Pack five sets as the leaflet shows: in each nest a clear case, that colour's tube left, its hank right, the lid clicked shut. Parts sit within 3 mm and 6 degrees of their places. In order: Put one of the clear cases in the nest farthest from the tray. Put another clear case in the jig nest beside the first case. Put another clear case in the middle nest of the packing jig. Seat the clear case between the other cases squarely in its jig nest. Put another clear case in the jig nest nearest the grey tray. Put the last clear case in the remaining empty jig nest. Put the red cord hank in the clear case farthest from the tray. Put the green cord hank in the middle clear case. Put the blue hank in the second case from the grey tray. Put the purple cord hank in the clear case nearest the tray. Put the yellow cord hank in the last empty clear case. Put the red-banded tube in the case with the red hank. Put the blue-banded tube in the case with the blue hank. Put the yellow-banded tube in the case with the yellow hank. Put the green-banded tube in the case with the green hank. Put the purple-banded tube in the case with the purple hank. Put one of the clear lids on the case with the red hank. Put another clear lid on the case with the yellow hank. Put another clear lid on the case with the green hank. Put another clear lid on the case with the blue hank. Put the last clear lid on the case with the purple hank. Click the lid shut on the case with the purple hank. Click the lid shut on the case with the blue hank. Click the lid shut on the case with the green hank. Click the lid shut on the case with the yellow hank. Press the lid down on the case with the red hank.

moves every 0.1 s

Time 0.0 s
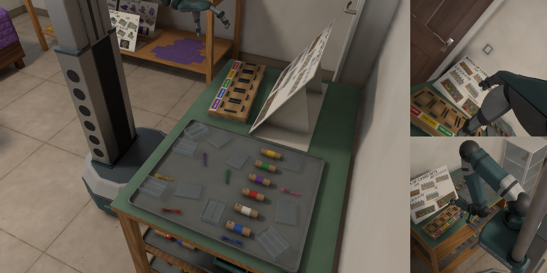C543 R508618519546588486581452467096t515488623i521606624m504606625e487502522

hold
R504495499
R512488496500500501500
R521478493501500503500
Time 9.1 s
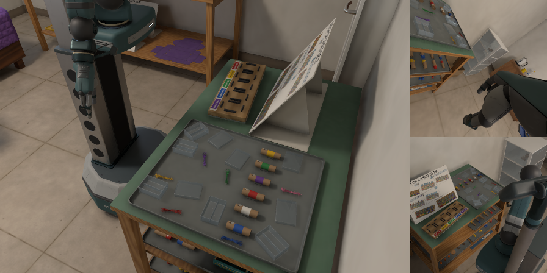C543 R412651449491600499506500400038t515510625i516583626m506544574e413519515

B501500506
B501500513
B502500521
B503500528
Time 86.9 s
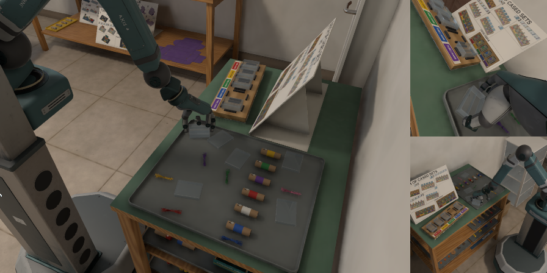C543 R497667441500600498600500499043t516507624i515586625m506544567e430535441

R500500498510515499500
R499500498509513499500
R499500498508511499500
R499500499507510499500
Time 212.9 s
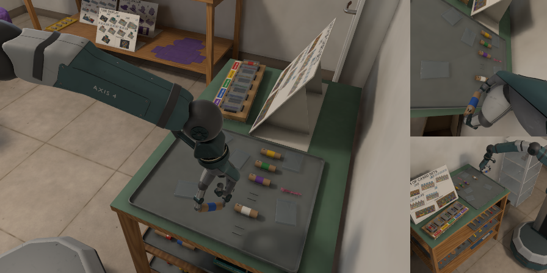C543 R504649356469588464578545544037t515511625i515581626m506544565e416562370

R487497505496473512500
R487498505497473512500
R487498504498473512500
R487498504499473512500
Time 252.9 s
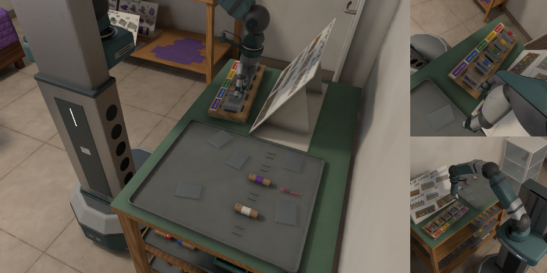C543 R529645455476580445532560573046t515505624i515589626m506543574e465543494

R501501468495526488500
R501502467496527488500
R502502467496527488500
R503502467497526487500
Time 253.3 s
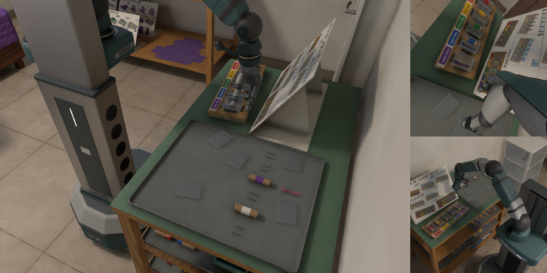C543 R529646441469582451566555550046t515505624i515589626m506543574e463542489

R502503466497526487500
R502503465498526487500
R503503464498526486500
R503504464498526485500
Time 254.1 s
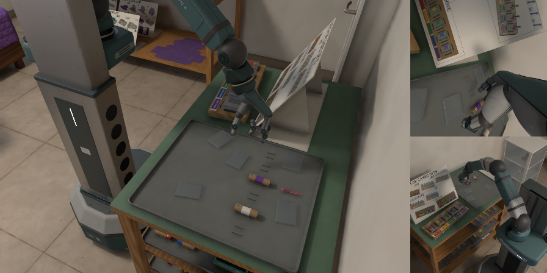C543 R533650412475592471597521485046t515505624i515589626m506543574e459548477

R508512456500523483500
R510516455500520484500
R511518458500516487500
R510516470500510492500
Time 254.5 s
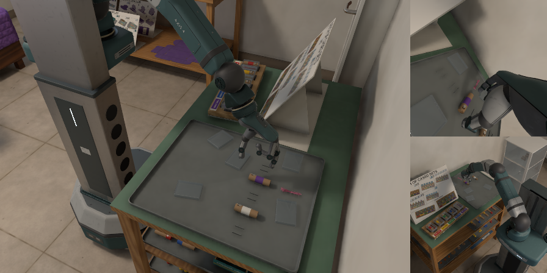C543 R537657395487597477591503459046t515505624i515589626m506543574e461558469

R507511482499504496500
R504506492
R502503496499500499500
R501502498
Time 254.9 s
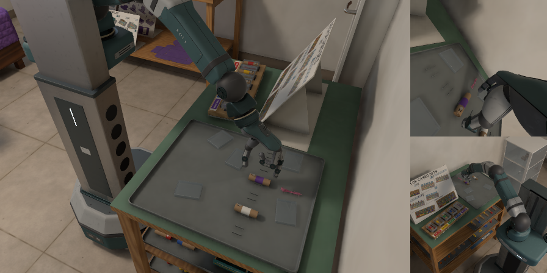C543 R539659391489597477590500457046t515505624i515589626m506543574e462564466

R501501499
hold
hold
R500500500
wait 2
R501509500
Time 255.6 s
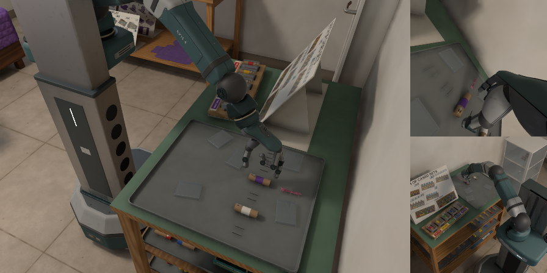C543 R539659391489597477590500457046t515505624i515589626m506543574e462565466

R501519499
R501523499
R500519499t500505500i500496500
R500511501i500490500
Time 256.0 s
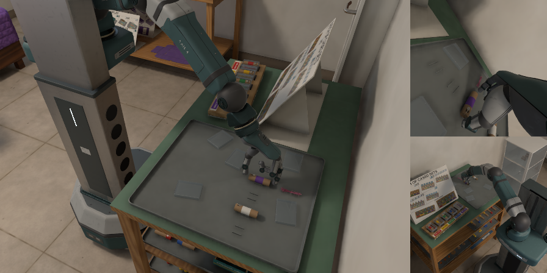C543 R539667391489597477590500457045t515506624i515588626m506543574e463570465

Rt500505500
Rt500504500i500496500
Rt500502500
Rt500506500i501496500m500500498
R500498500t500506500i501494499m500500497
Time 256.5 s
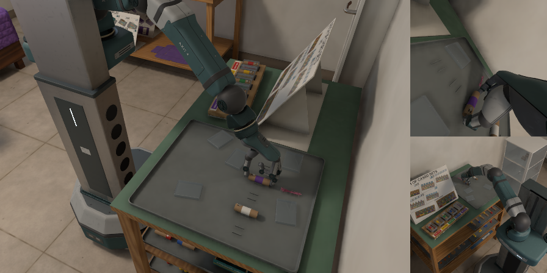C543 R540668391489597477590500457038t515510624i515582626m506543574e464571465

R500490500t500507500i501493499m500500497
R498480502m500500497
R493472516500496503500t501507500m500500497
R488468532500490508500m500500497
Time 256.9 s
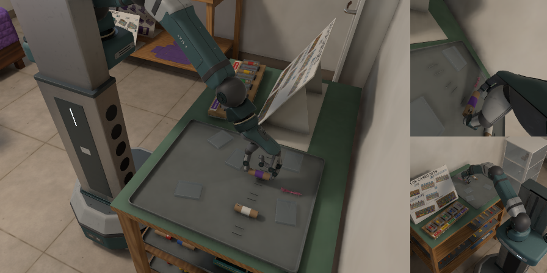C543 R538661393488596476591501459037t515510624i515581625m506543569e462564467

R487471543499484513500m500500497
R489477546499479516500
R492483545500476518500m500500497
R494486542500475518500
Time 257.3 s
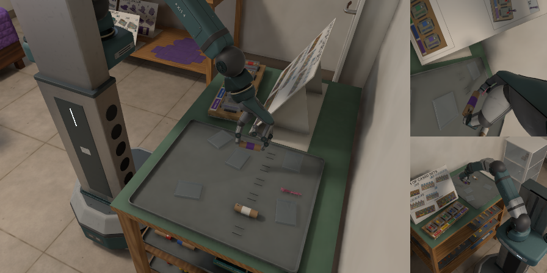C543 R533651410477592470597519485037t516510625i515581625m506544566e460550476

R496489540501475517500
R497491539501474517500
R497493537501473516500
R498494536501473515500
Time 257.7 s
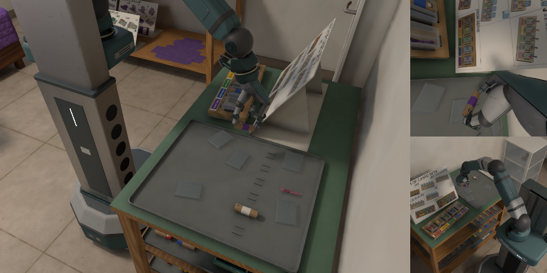C543 R531647425469586459589541519037t516510625i515581625m506543565e460545482

R498495535502473515500
R499496535503473515500
R499496534503473514500
R499496533503473513500
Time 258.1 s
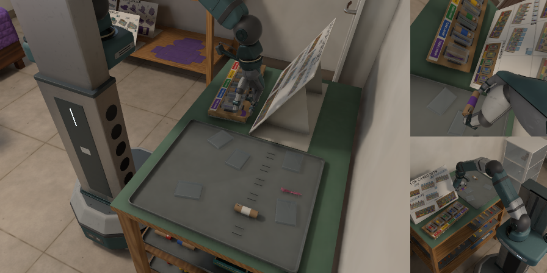C543 R531645439470581450566555551037t516510625i515581625m506543565e463543488

R499496532504473513500
R499497532504473512500
R500499531505473512500
R500498531506472512500
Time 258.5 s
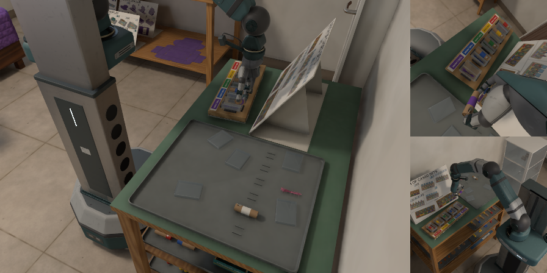C543 R530644452478580444532560573037t516510625i515581625m506543565e465543493

R500499530506473511500
R500499529507473511500
R500500529507473511500
R501500529508473510500
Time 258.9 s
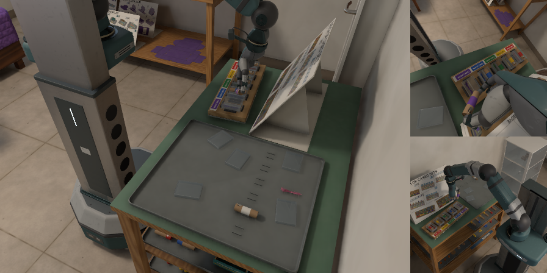C543 R531643464487582445491555583037t516510625i515581625m506543565e469546497

R501500529508473510500
R502500528509473510500
R503501528510474510500
R504502528511474510500
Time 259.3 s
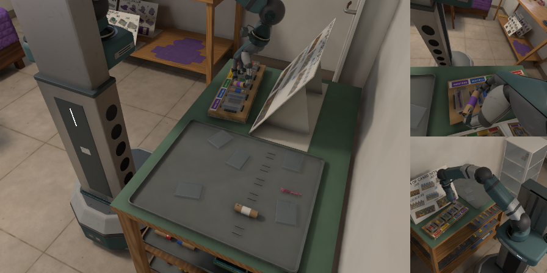C543 R532644476496588452453540578037t516510625i515581625m506543565e474549502

R504503528511474511500
R505504528512475510500
R507505528512475510500
R509506528513476510500
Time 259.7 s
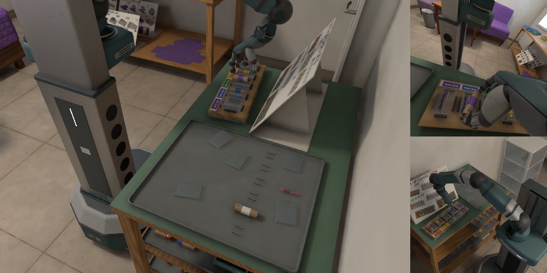C543 R534645488498594466423520560037t516510625i515581625m506543565e479557507

R511509527513477510500
R512511525511480508500
R513512519508486506500
R512511513505492503500
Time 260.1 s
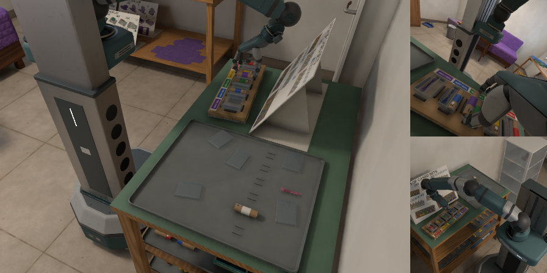C543 R539649499494598480408502538037t516510625i515581625m506543565e486570512

R507508506502496501500
hold
hold
R500499500
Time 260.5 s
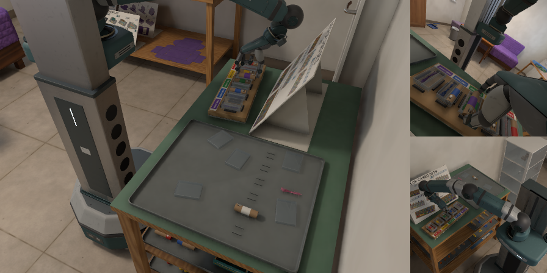C543 R541651501493598482406500535037t516510625i515581625m506543565e487575513

hold
Rt502507500i500494500m500501500
R500500500 B500500503
B500500509
B500500515
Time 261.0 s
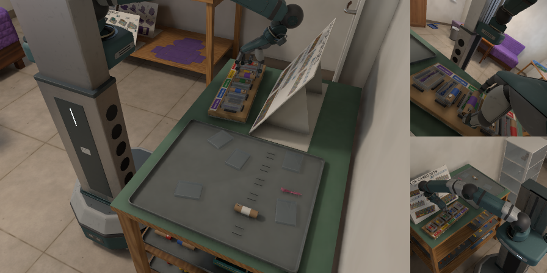C543 R541651502494598482406500534037t517511625i515581625m506544565e487575514

B500500512
B493500505
Rt499507499 B480500500
B464500499
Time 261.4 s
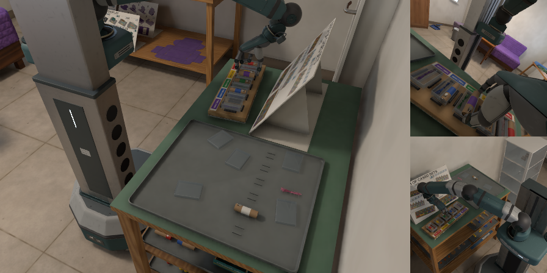C543 R540651503494598481405500532037t517511625i515581625m506544565e486575513

B451500499
B444500499
B444500500
B450500500
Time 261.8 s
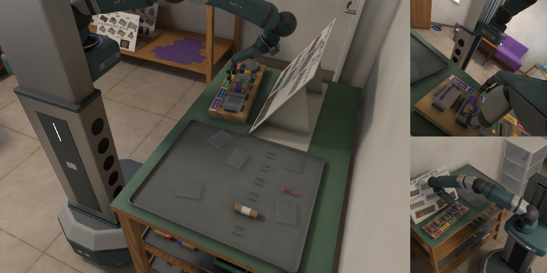C543 R531651483494598482405500532037t516511624i515581625m506544565e477575493

B462500500
B478500500
hold
hold
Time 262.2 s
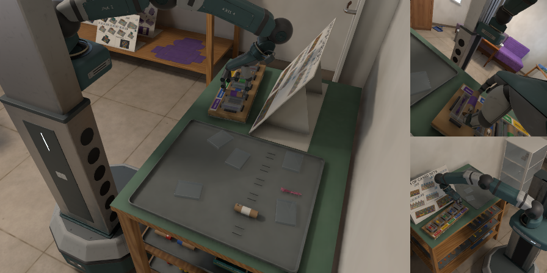C543 R527651473494598482405500532037t516511624i515581625m506544565e473575483

hold
hold
hold
hold
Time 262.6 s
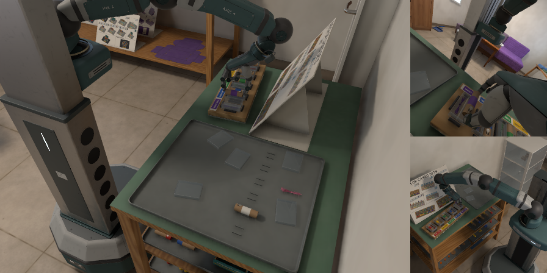C543 R527651473494598482405500532037t516511624i515581625m506544565e473575484

hold
hold
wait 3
R499507501
R499513503
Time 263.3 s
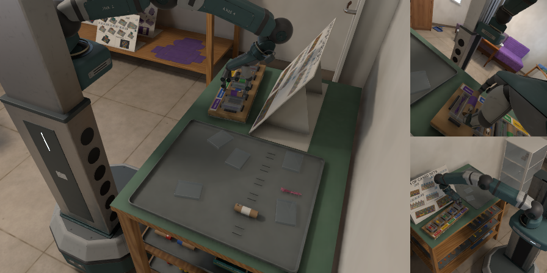C543 R527652473494598482405500532037t516511624i515581625m506544565e473575484

R499515503
R499513501500500501500
R499511500
R500508499
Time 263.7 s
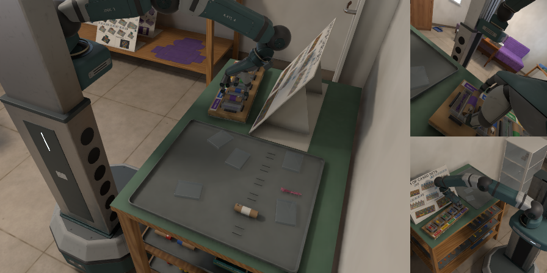C543 R526658474493598481405499532037t516511624i515581625m506544565e474578484

R500504500
Rt499506500i501493500
R500501500
hold
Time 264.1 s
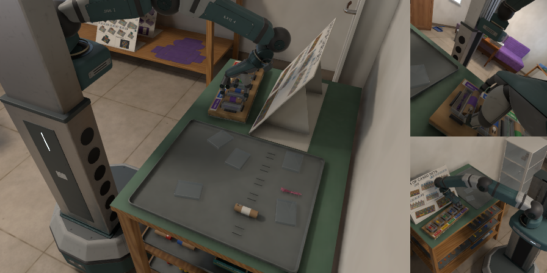C543 R526659474493598481405500532037t516511624i515581626m506544565e474579484

Rt499505500i500495500
Rt500502500i500498500
Rt500499500i500501500
Rt500497500i500503500
Rt500495500i500504500
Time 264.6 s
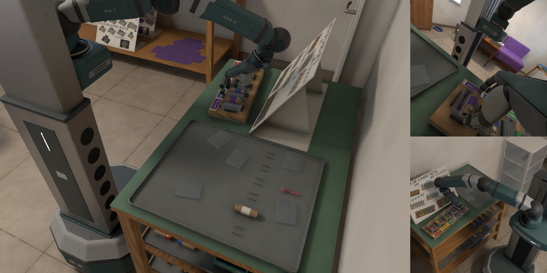C543 R526659474493598481405500532040t515509624i515583626m506544565e474579484

hold
Ri500502500
Rt500499500i500502500m500499503
R500498501t500501500m500500506
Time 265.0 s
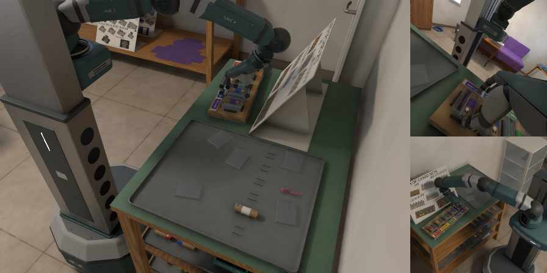C543 R526659474493598481405500532045t515505624i515586626m506544565e474579484

R499488502m500499507
R497478506499500499500m500500506
R489478525495501496500
R479484546490503493500i500501500m500500502
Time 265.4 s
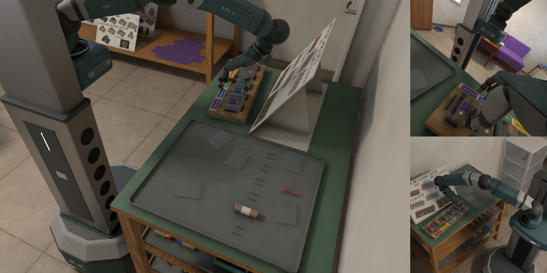C543 R525653478495598479405503533044t515506624i515587626m506543573e472570487

R472489561486506490500t500504500i500497500
R469492564485510487500t500502500i500498500m500500501
R469494563486512484500t500504500i500497500m500501500
R469496562488514483500t500499500i500501500m500500501
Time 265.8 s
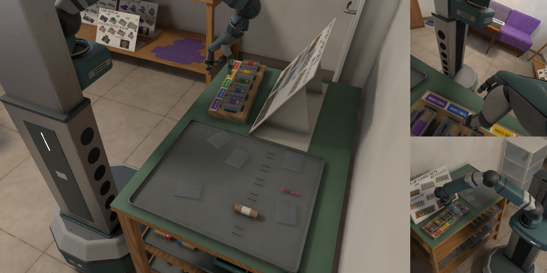C543 R513649504509591459413527541041t515509624i515585626m506544574e460549503

R470498561490516482500t500504500i500497500m500500499
R471499561493517482500t500499500i500500499m500499500
R472499560496518481500m500500501
R472500560499520482500i500502500m500500501
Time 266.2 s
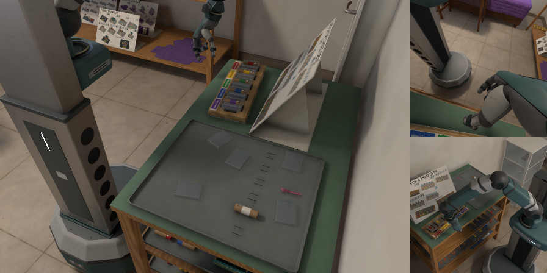C543 R501648530520582446434552554040t515509624i515584625m506543574e447538515

R473501560501521483500
R474502560504521484500
R474502561507522485500
R473503562509522486500
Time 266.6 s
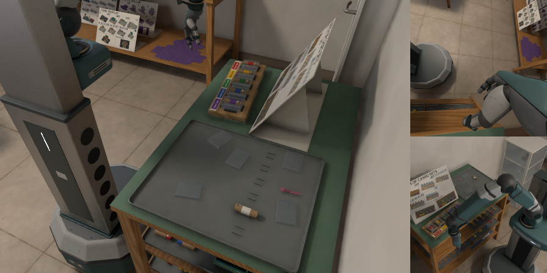C543 R489648555521579443466561572041t515508624i515586625m506543575e436533524

R473503563511522488500
R472505563513522490500
R472506564514522493500
R472507563515521495500
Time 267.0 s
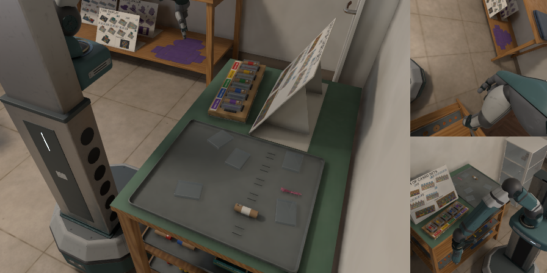C543 R478650580516586451498550587041t515508624i515586625m506543575e429533531

R474510559514517497500
R476511551512512498500
R482511539508507499500
R487509526505503500500
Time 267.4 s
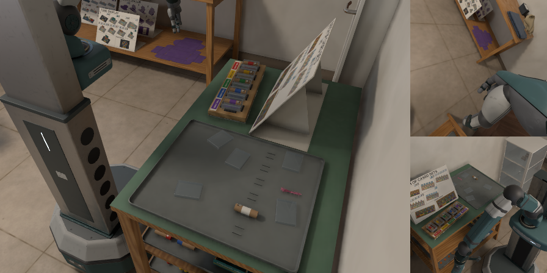C543 R469655600510592462516536592041t515508624i515586625m506543575e425536539

R493506514
hold
hold
R500500501
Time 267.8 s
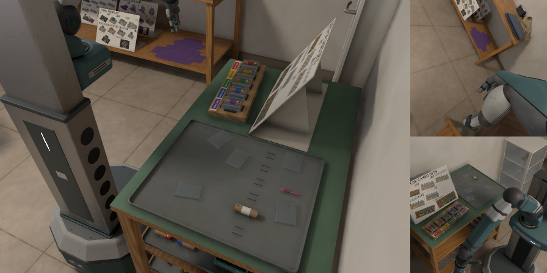C543 R467656604510593464517534592041t515508624i515586625m506543575e425537541

hold
B496500494
B491500483
R500499499 B483500470
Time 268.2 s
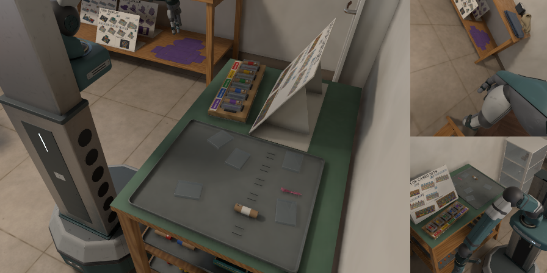C543 R469656599509593464519534592041t515508624i515586625m506543575e425537539

R501499498 B477501458
B470501447
B465502437
B461503430
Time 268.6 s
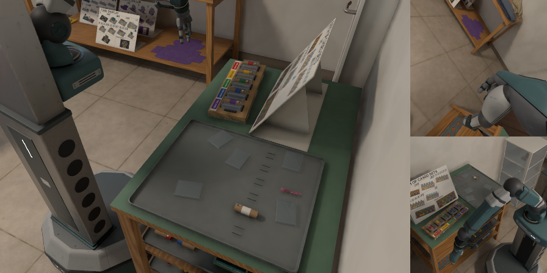C543 R482656573503593463533534588041t515508624i515586625m506543575e428537522

R500499499 B458503423
B456503421
B454504419
B454504418
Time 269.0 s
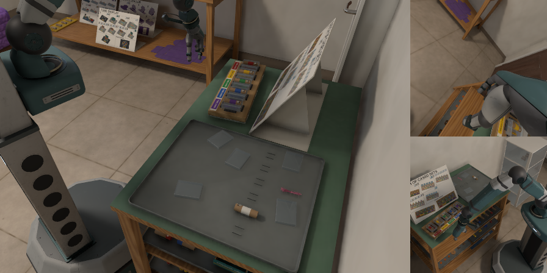C543 R492656532494593463553534578041t515508624i515586625m506543575e428537496

B455503421
R500500500 B458503426
B462503431
B466502438
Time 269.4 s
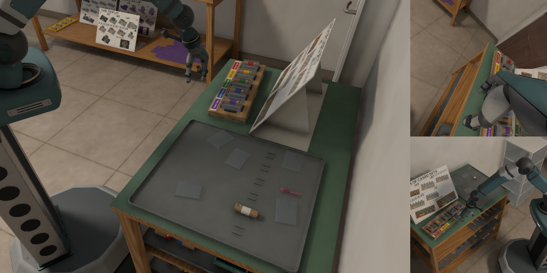C543 R493656494487593465568534565041t515508624i515586625m506543575e423537471

B471502449
R500500501 B477501459
B483501471
B490501484
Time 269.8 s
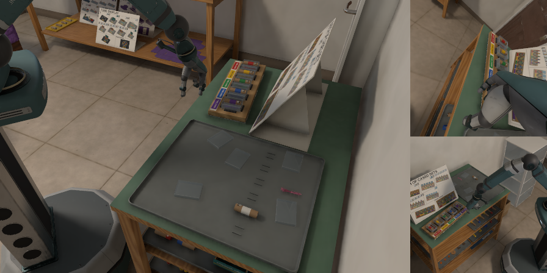C543 R490656475483593467574534558041t515508624i515586625m506543575e417537458

R500500501 B497501492
B504501489
B508501478
B512500463
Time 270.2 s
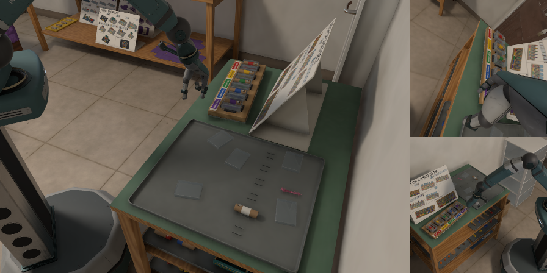C543 R493656470482593467576534555041t515508624i515586625m506543575e418537455

B515500451
R500500499 B518500441
B521499432
R500500499 B524499424
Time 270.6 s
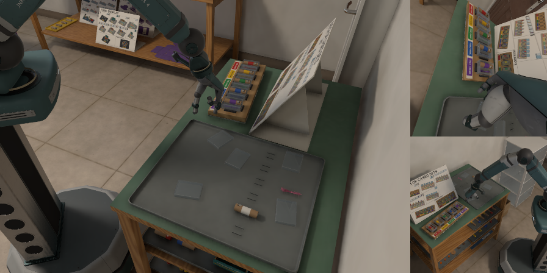C543 R504656447477593471584534541041t515508624i515586625m506543575e427537446

B526499418
R501501499 B526498415
R500500499 B526498412
B527498413
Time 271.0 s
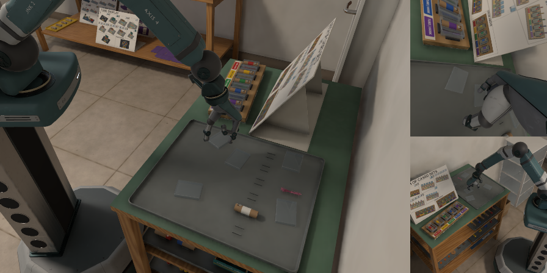C543 R512656413471593477592534521041t515508624i515586625m506543575e437537430

B526498417
B525498420
B522498428
B520499438
